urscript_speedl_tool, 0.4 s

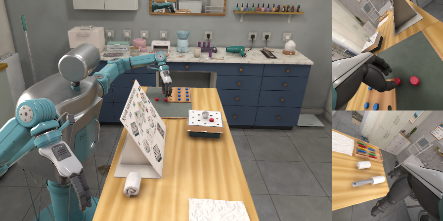R -229 516 574, 0 100 0, 71 0 -71, 96, tips 15 -12 123, 21 106 124, 4 106 125. L 5 694 1654, 0 100 -1, -43 1 90, 28, tips 15 -26 125, 24 -68 125, 7 -69 126. Base. Camera 1588, 0 44 90, 100 -1 0

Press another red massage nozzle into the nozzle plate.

speedl(in_tool([0.000, 0.000, 0.000, 0.00, 0.00, 0.00]), a=5) # right
rq_move(0) # right
set_thumb([0.000, 0.000, 0.000]) # right
set_index([0.000, 0.000, 0.000]) # right
set_middle([0.000, 0.000, 0.000]) # right
speedl(in_tool([0.000, 0.005, 0.016, -0.01, -0.02, 0.02]), a=5) # left
rq_move(182) # left
set_thumb([0.000, 0.000, 0.000]) # left
set_index([0.000, 0.000, 0.000]) # left
set_middle([0.000, 0.000, 0.000]) # left
set_base([0.000, 0.000, 0.000])
